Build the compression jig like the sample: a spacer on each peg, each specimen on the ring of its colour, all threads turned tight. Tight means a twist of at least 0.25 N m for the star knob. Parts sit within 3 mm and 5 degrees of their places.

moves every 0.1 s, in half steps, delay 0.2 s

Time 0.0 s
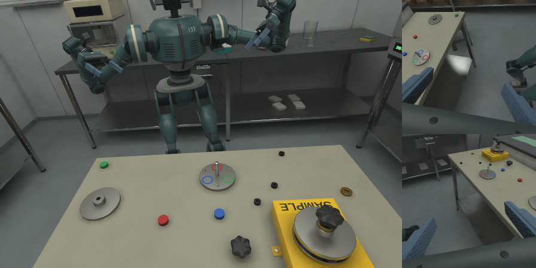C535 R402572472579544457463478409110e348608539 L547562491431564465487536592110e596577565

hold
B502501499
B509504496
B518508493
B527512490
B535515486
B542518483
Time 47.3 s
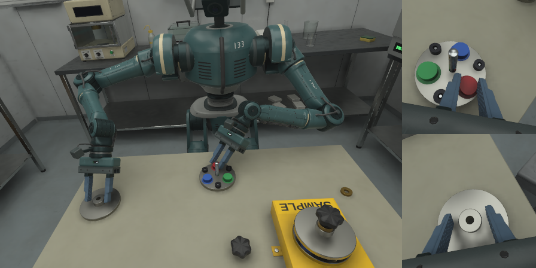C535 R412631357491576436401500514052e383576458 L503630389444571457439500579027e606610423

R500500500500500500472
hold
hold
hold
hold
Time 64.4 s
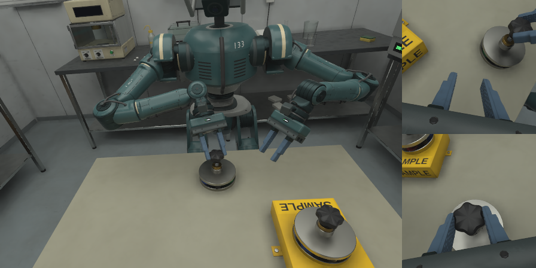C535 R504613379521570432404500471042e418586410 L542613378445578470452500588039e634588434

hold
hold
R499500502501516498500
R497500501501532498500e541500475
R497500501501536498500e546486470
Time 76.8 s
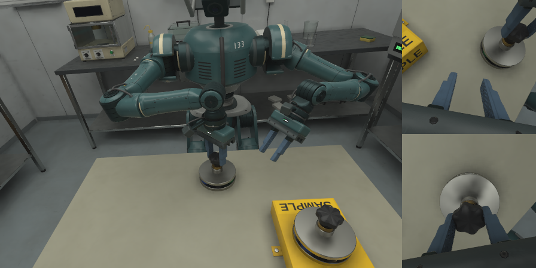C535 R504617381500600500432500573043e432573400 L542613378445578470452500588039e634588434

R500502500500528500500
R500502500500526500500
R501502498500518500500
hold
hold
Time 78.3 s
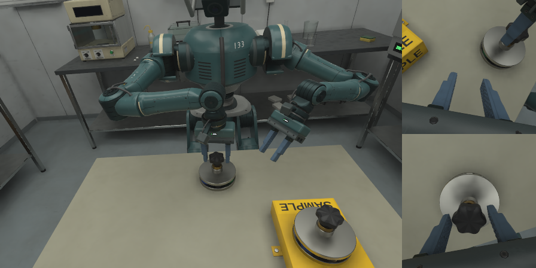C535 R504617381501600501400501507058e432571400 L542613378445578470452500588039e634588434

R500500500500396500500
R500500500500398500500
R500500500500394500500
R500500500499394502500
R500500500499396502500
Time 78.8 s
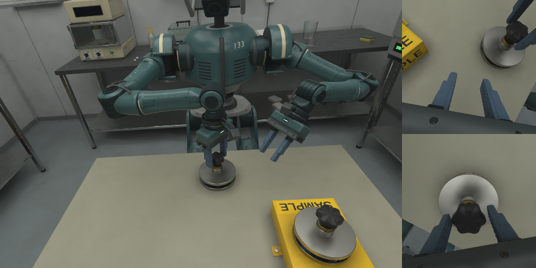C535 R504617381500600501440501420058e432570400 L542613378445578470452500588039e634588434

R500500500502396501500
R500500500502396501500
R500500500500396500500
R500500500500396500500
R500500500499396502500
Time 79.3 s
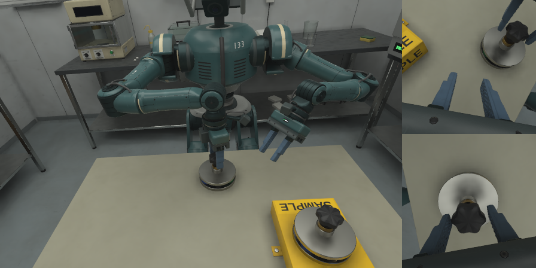C535 R504617381500600501535501406058e432568399 L542613378445578470452500588039e634588434

R500500500499394502500
R500500500500396500500
R500500500502396501500
R500500500502396501500
R500500500500396500500
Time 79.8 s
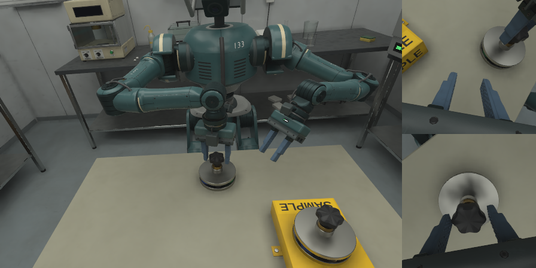C535 R504617381500600500598500479058e432567399 L542613378445578470452500588039e634588434

R500500500500396500500
R500500500499394502500
R500500500499402502500
R500500500500440500500
R500500500500480500500
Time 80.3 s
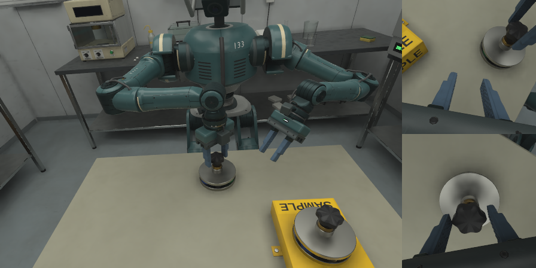C535 R504617381500600500571500571058e431566399 L542613378445578470452500588039e634588434

hold
hold
R500500500500504500478
R500500500500516500500
R500500500501552498500
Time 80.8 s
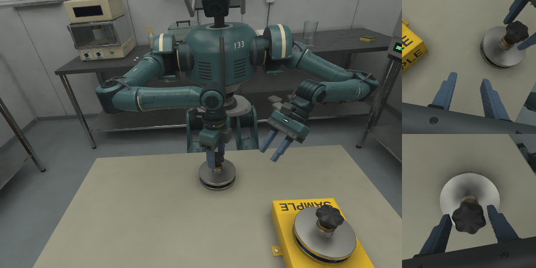C535 R505617381500600500549500587058e431566399 L542613378445578470452500588039e634588434

R500500500501588498500
R500500500501604498500
R500500500499610497500
R500500500499610497500
R500500500499608497500
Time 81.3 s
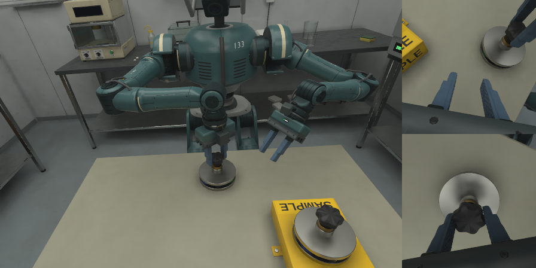C535 R505617381500600500589500546044e432566399 L542613378445578470452500588039e634588434

R500500500499610497500e497498501
R500500500499610497500
R500500500499608497500
R500500500497600498500
R500500500498564499500
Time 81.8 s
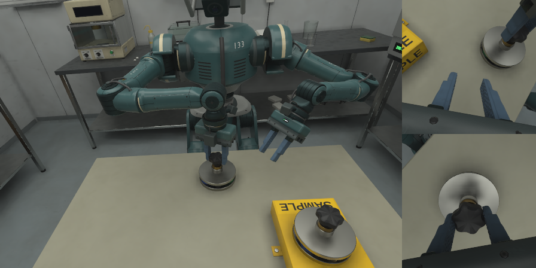C535 R504617381499600501584501446044e432567399 L542613378445578470452500588039e634588434

R500500500498522499500
R500500500498504499490
hold
hold
hold
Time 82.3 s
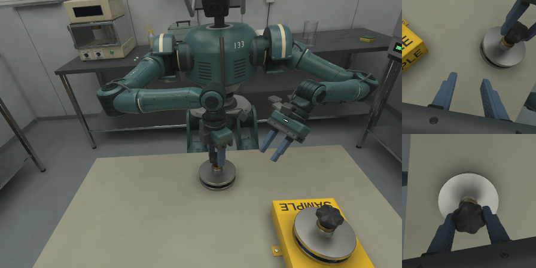C535 R504617381500600501549501413043e432568399 L542613378445578470452500588039e634588434

R500500500498544499500
R500500500498588499500
R501500498497602501500
R501500498497604501500
R501500498497604501500
R501500498498606499500
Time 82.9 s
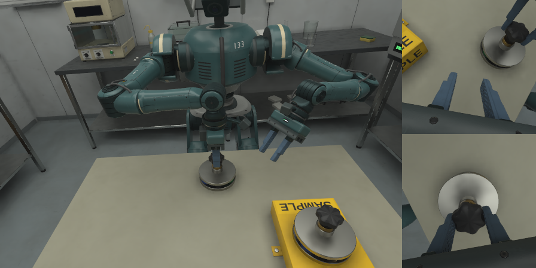C535 R504617381499600501489501401043e432569399 L542613378445578470452500588039e634588434

R501500498497606501500
R501500498497604501500
R500500500500606500500
R500500500500604500500
R501500498500606500500
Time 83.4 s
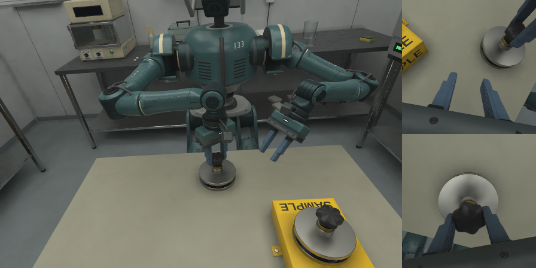C535 R504617381499600501410499455043e432570399 L542613378445578470452500588039e634588434

R501500498498606499500
R501500498498604499500
R500500500500604500500
R500500500498604499500
R501500498498604499500e497500501
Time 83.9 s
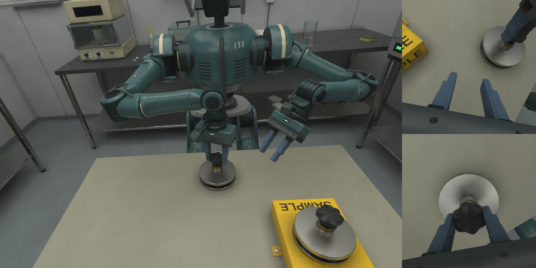C535 R504617381499600501414498551043e433573400 L542613378445578470452500588039e634588434

R501500498498604499500
R501500498498598499500
R500500500498562499500
hold
hold
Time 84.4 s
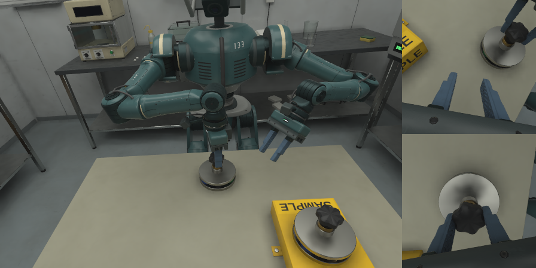C535 R504617381500600502490498600043e433574400 L542613378445578470452500588039e634588434

hold
R500500500497496501515
R500500500497486501500
R500500500497450501500
R500500500499414502500
R500500500502400501500
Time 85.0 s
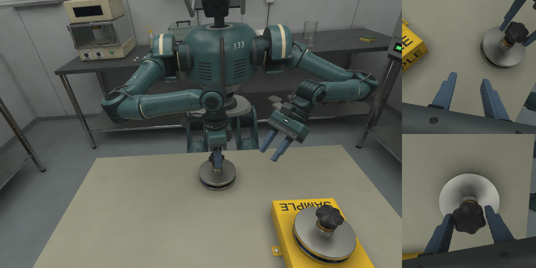C535 R505617381500600501489499599054e433574400 L542613378445578470452500588039e634588434

R501500498500396500500
R498500499500396500500
R498500499499396502500
R500500500499394502500
R502500501500396500500
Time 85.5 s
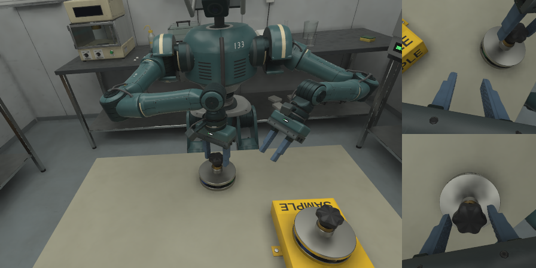C535 R504617381500600501415500552058e432572400 L542613378445578470452500588039e634588434

R500500500502396501500
R500500500502396501500
R500500500500396500500
R500500500500396500500
R500500500499396502500
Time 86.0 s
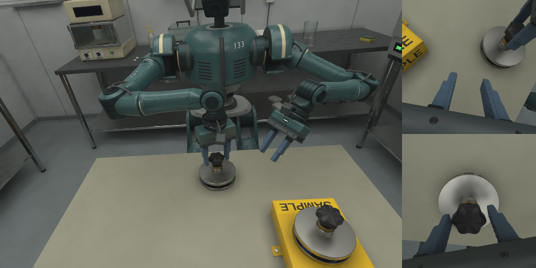C535 R504617381500600501410500456058e432570399 L542613378445578470452500588039e634588434

R500500500500394500500
R500500500500394500500
R500500500500396500500
R500500500500396500500
R500500500499394502500
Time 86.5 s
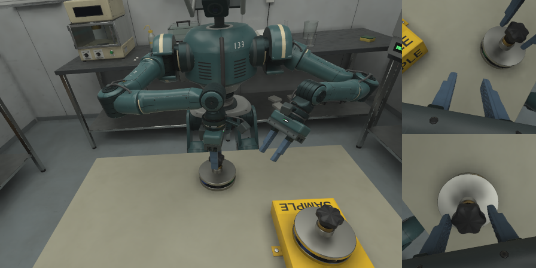C535 R504617381500600500489500401058e432569399 L542613378445578470452500588039e634588434

R500500500499396502500
R500498500502396501500
R500500500502396501500
R500500500500396500500
R500500500500396500500
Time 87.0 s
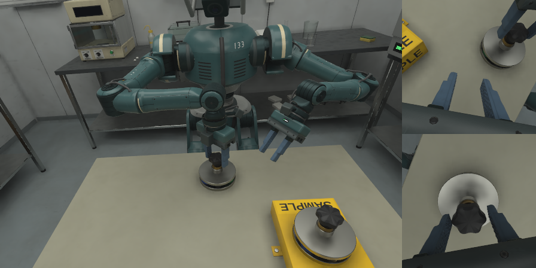C535 R504617381500600500577500437058e431567399 L542613378445578470452500588039e634588434

R500500500499394502500
R500500500499394502500
R500500500500404500477
R500500500502444501500
R500500500500494500500
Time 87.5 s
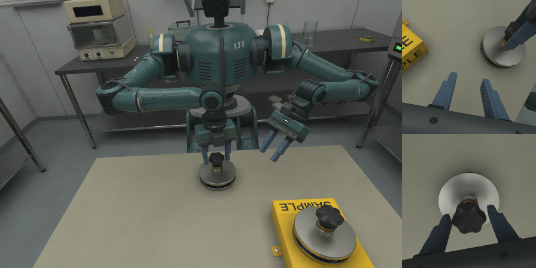C535 R505617381500600500595500531058e431566399 L542613378445578470452500588039e634588434

R500500500500546500500
R500500500500586500500
R500500500500602500500
R500500500498604499500
R500500500498606499500
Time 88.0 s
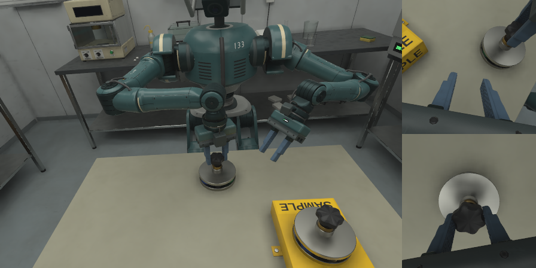C535 R505617381500600501598500522043e432567399 L542613378445578470452500588039e634588434

R500500500499606497500
R500500500499604497500
R500500500498604499500
R500500500498604499500
R500500500498604499500e500498500
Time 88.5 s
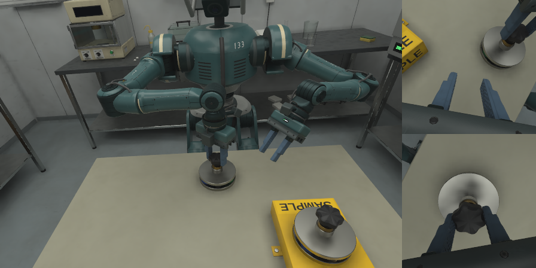C535 R504617381500600501571501429043e432568399 L542613378445578470452500588039e634588434

R500500500498604499500
R501500498498604499500
R501500498498606499500
R501500498498606499500
R501500498498604499500
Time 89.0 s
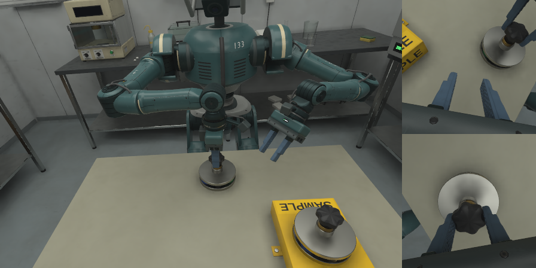C535 R504617381500600501479501402043e432569399 L542613378445578470452500588039e634588434

R501500498500606500500
R501500498500606500500
R501500498498604499500
R501500498498604499500
R501500498498604499500
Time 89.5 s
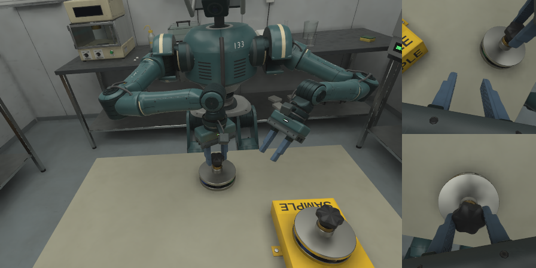C535 R504617381500600501403500475043e432571400 L542613378445578470452500588039e634588434

R501500498498606499500
R501500498499604497500
R501500498499606497500
R501500498498606499500
R501500498498604499500
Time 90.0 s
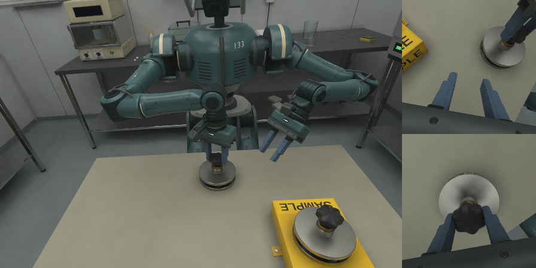C535 R504617381499600501420499560043e433573400 L542613378445578470452500588039e634588434

R501500498498596499500e497498501
R500500500498560499500
R500500500498522499500
hold
hold
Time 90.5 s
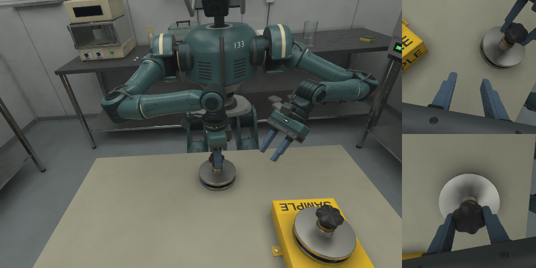C535 R504618381500600501492499600043e433574400 L542613378445578470452500588039e634588434

R500498500499496502515
R500498500499486502500
R500500500500450500500
R500502500500414500500
R498500499499400502500
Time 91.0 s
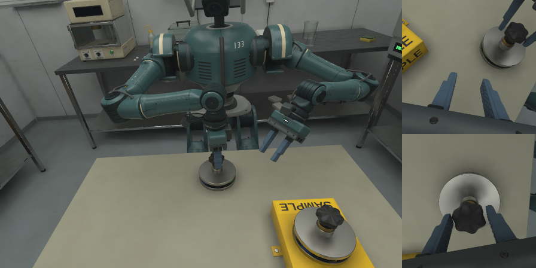C535 R505617381500600501489499599058e433574400 L542613378445578470452500588039e634588434

R500500500499396502500
R500500500500394500500
R500500500500396500500
R500500500500396500500
R500500500502396501500
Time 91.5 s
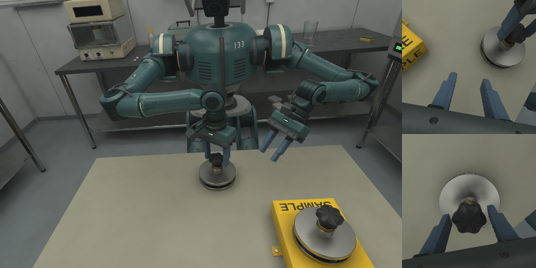C535 R504617381500600500414500552058e432572400 L542613378445578470452500588039e634588434

R500500500501396503500
R500500500499394502500
R500500500500394500500
R500500500500394500500
R500500500500396500500
